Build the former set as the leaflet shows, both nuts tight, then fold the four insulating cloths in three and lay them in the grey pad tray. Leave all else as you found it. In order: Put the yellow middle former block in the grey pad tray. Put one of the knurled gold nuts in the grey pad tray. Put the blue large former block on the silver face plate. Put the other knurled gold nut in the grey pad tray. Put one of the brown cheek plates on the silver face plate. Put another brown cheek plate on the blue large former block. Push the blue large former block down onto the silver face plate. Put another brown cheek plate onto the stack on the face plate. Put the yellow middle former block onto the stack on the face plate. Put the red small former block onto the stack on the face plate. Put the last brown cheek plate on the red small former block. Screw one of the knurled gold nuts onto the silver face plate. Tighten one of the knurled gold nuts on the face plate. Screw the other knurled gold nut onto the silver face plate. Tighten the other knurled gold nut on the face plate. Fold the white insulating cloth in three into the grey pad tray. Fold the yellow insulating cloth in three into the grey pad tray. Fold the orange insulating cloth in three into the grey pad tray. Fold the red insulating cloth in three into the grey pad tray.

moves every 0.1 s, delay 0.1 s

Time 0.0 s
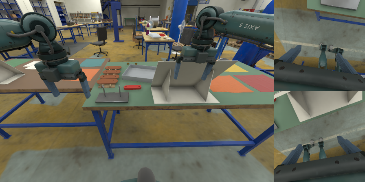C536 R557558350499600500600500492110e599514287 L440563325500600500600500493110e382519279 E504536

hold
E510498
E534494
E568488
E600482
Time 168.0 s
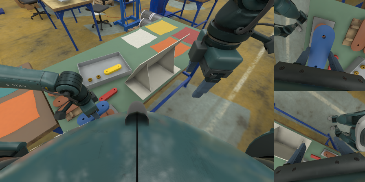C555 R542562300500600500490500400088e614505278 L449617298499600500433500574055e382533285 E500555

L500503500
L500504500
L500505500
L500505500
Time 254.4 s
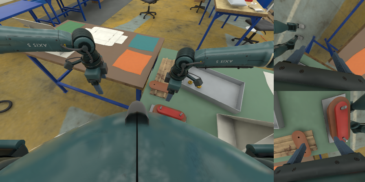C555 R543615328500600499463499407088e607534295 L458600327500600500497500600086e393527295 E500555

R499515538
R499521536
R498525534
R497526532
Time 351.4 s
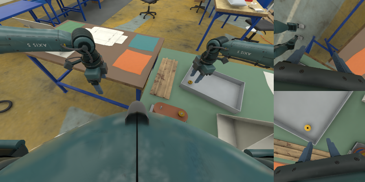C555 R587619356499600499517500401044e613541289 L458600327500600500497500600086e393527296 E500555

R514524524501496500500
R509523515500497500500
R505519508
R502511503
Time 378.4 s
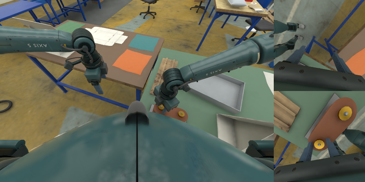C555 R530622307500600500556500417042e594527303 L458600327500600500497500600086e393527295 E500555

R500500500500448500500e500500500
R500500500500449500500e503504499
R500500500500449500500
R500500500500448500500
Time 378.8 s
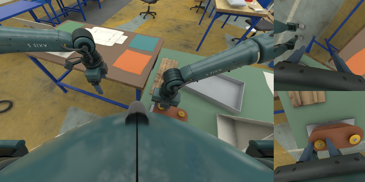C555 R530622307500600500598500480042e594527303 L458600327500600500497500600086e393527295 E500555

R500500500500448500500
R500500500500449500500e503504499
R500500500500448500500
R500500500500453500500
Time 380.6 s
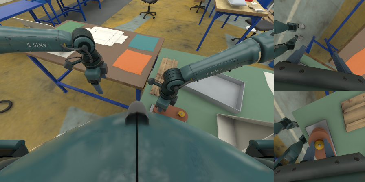C555 R530621307500600500549500587027e594526303 L458600327500600500497500600086e393527295 E500555

R500500499500539500500
R500500499499545500500
R500500499499546500500e504504499
R500500499500545500500
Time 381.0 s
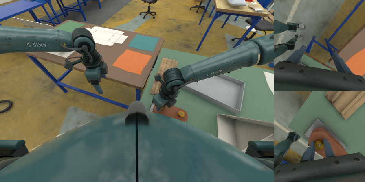C555 R530621307500600500587500549027e595529303 L458600327500600500497500600086e393527295 E500555

R500500499500545501500
R499500499500545501500
R499500499500546501500e502504499
R499499499500545501500
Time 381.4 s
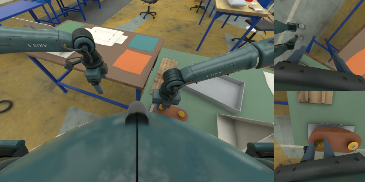C555 R530622307500600501598500483027e597532302 L458600327500600500497500600086e393527295 E500555

R499499499500545501500
R499499499500545501500
R499499500500545501500
R499499500500545501500e502505498
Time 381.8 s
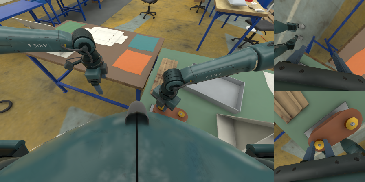C555 R530622307501600500565500424027e598534302 L458600327500600500497500600086e393527295 E500555

R499499500500545501500
R499499500500545501500
R499499500500546501500
R499499500501545501500e503504498
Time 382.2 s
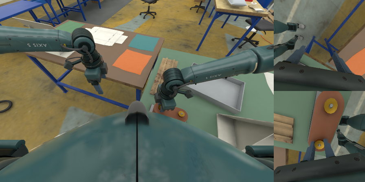C555 R530622307501600500502500400027e599537301 L458600327500600500497500600086e393527295 E500555

R499499500501545501500
R499499500501545501500
R499499501501545501500
R499499501500545501500e502505498
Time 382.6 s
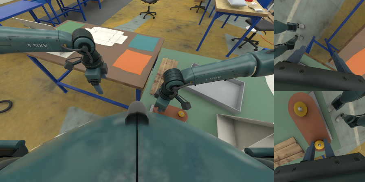C555 R530622307500600500438500421027e600540300 L458600327500600500497500600086e393527295 E500555

R499499501500545500500
R500499501500545500500
R500499501501546500500
R500499501501545500500
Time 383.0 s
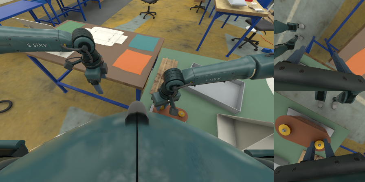C555 R530622307500600500402500479027e601543299 L458600327500600500497500600086e393527295 E500555

R500499501500545500500e502505498
R500499501500545500500
R500499501501545500500
R500499501501545500500
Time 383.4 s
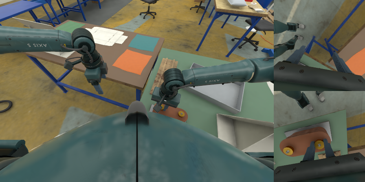C555 R530622307500600500411500546027e602546298 L458600327500600500497500600086e393527295 E500555

R500499501500545500500e502505498
R500499501500544500500
R501499500501542500500
R501499500501526500500
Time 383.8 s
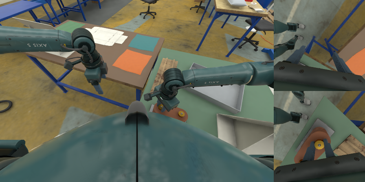C555 R530622307500600500459500591027e603549297 L458600327500600500497500600086e393527295 E500555

hold
R501499500500501500500
hold
hold
R501499500500499500515
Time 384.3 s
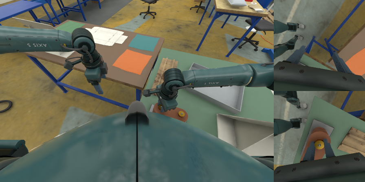C555 R530622307500600500474500597027e603551296 L458600327500600500497500600086e393527295 E500555

hold
hold
R500500499500500500500
hold
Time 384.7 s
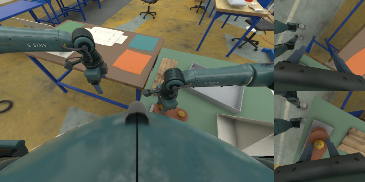C555 R530621307500600500474500596042e603551296 L458600327500600500497500600086e393527295 E500555

hold
Re498496502
Re497486505
R499500500e495478508
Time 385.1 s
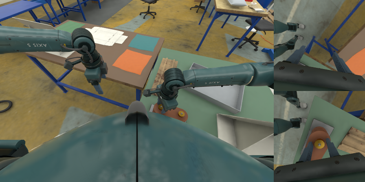C555 R530621307500600500474500596042e603550296 L458600327500600500497500600086e393527295 E500555

Re493474509
Re493474508
Re491473508
Re491474506
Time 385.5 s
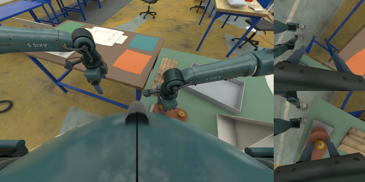C555 R530622307500600500474500596042e600540300 L458600327500600500497500600086e393527295 E500555

Re494484504
hold
hold
hold
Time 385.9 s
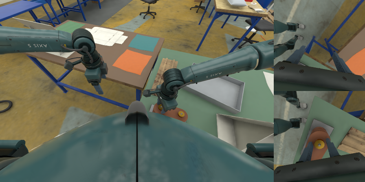C555 R530622307500600500474500596042e598533302 L458600327500600500497500600086e393527296 E500555

hold
R499500500500496501500
R499500500500478501500
R500500500500459500500
R500500500500451499500e494492503
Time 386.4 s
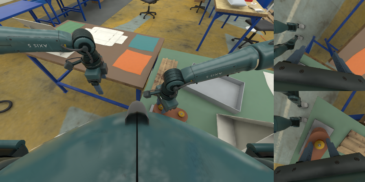C555 R530622307499600500460500592042e598533302 L458600327500600500497500600086e393527296 E500555

R500500500500449500500
R500500500500448500500
R500500500500449500500e495492502
R500500500500449500500
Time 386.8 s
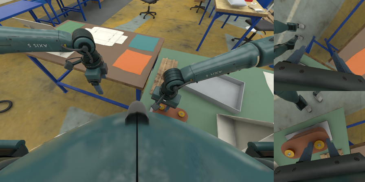C555 R530622307500600500407500537042e596530303 L458600327500600500497500600086e393527296 E500555

R500500500501449500500
R500500500500448500500e495492502
R500500500500449500500e501498500
R500500500500449500500e503505499
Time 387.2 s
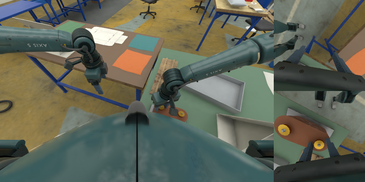C555 R530622307500600500408500461042e594527303 L458600327500600500497500600086e393527296 E500555

R500500499500449500500
R500500500500448500500
R500500500500449500500
R500500500500449501500e502501499
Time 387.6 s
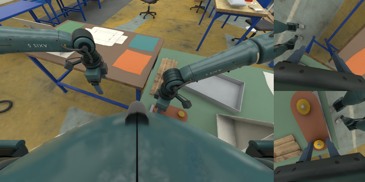C555 R530622307500600500462500407042e594527303 L458600327500600500497500600086e393527296 E500555

R500500500500449501500e504504498
R500500500501448500500
R500499500501448500500
R500499500500449500500
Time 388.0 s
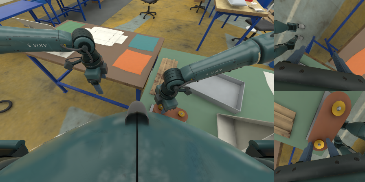C555 R530621307499600500539500408042e594527303 L458600327500600500497500600086e393527295 E500555

R500500500500449500500e503503499
R500501500500449500500
R500500500500448500500
R500499501501449500500
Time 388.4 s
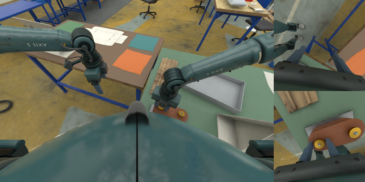C555 R530621307499600500592500462042e595527303 L458600327500600500497500600086e393527295 E500555

R500500500501449500500e501502500
R500501500500448500500
R500501500500449500500
R500500500500449500500
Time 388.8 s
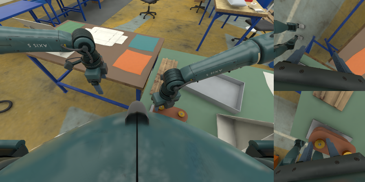C555 R530622307499600500592501538042e594527303 L458600327500600500497500600086e393527296 E500555

R500499500500452500500
R500500500501470500500
R500500500501489500500
hold
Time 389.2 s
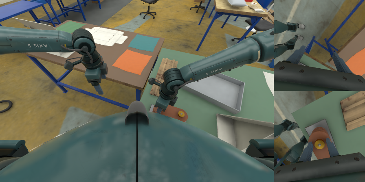C555 R530622307499600500551500586042e594526304 L458601327500600500497500600086e393527296 E500555

hold
R500500500500500500460
R500500500500500500460
R500500500500500500461
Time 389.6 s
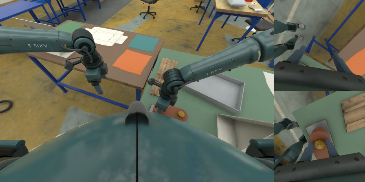C555 R530622307499600500549500587035e593525304 L458600327500600500497500600086e393527296 E500555

hold
hold
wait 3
R500500499499519500500
R500500499499539500500
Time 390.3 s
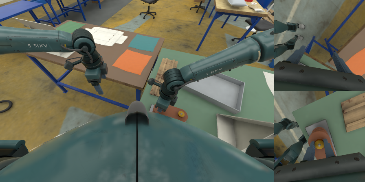C555 R530622307499600500549500587027e593525303 L458601327500600500497500600086e393527295 E500555

R500500499499545500500
R500500499499544500500
R500500499499545500500e502505499
R500500499499545500500
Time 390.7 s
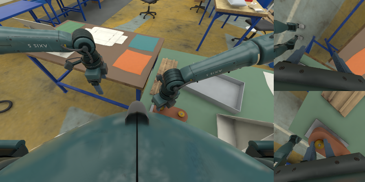C555 R530622307500600501591500541027e595529303 L458601327500600500497500600086e393527295 E500555

R499500499499545501500
R499500499499545501500
R499500499499545501500e502504499
R499500499499545501500
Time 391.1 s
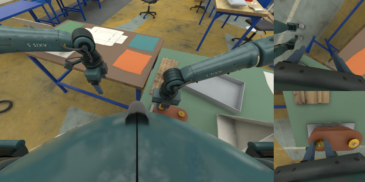C555 R530622307500600500597500474027e596531302 L458600327500600500497500600086e393527295 E500555

R499500499500545501500
R499500499500546501500
R499500499500545501500
R499500499500544501500e503505498
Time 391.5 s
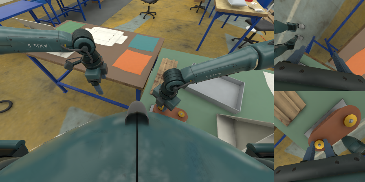C555 R530622307500600500558500418027e598534302 L458601327500600500497500600086e393527295 E500555

R499500499500545501500
R499500500500545501500
R499500500500544501500
R499500500500545501500e503505498
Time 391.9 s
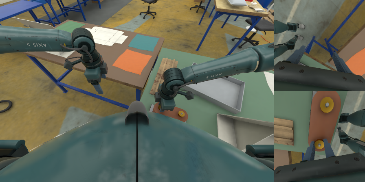C555 R530621307500600500494500400027e599536301 L458600327500600500497500600086e393527295 E500555

R499500500500546501500
R499500500500545500500
R499500500500545500500
R499500500500545501500e502505498
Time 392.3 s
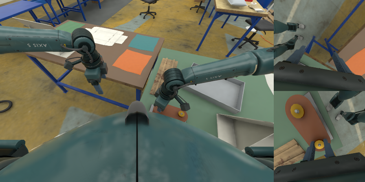C555 R530622307500600500432500427027e600539300 L458600327500600500497500600086e393527295 E500555

R499500500500545501500
R500500500500545500500
R500500500500545500500
R500500500500545500500
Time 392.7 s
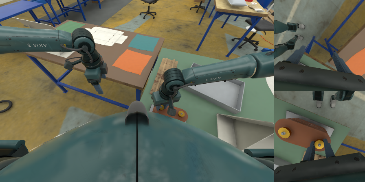C555 R530622307500600500401500487027e601542299 L458600327500600500497500600086e393527295 E500555

R500499500500545500500e502505498
R500499500500545500500
R500499500500545500500
R500499500500545500500
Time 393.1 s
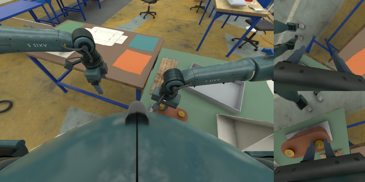C555 R530622307500600500415500553027e602545298 L458600327500600500497500600086e393527295 E500555

R500499500500545500500e502505498
R500499500500542500500
R500499500500526500500
hold
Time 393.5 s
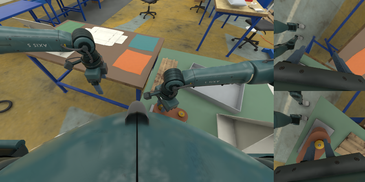C555 R530622307500600500466500594027e603548297 L458600327500600500497500600086e393527295 E500555

hold
hold
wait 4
R500498500500500500515
hold
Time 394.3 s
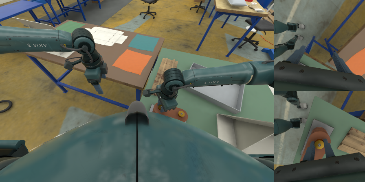C555 R530622307500600500474500596027e603549297 L458600327500600500497500600086e393527295 E500555

hold
hold
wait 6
R500501500
hold
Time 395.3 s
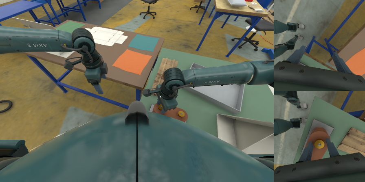C555 R530621307500600500474500596042e603549297 L458600327500600500497500600086e393527295 E500555

hold
hold
Re500493502
Re496483506
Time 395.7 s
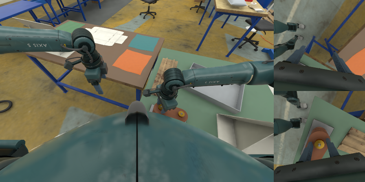C555 R530622307500600500474500596042e603549297 L458600327500600500497500600086e393527295 E500555

R500500499e494476508
Re493473508
Re491471507
Re488470508
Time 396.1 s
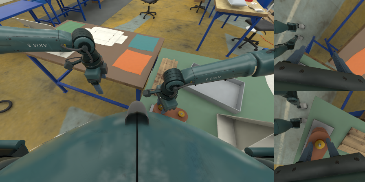C555 R530622307500600500474500596042e600540300 L458600327500600500497500600086e393527295 E500555

Re489473507
hold
hold
hold
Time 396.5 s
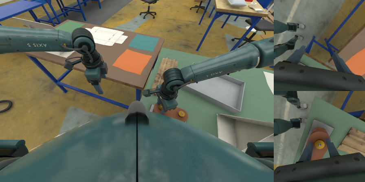C555 R530621307500600500474500596042e597531302 L458600327500600500497500600086e393527295 E500555

hold
hold
hold
R500501501500496501500
R500501501500478501500
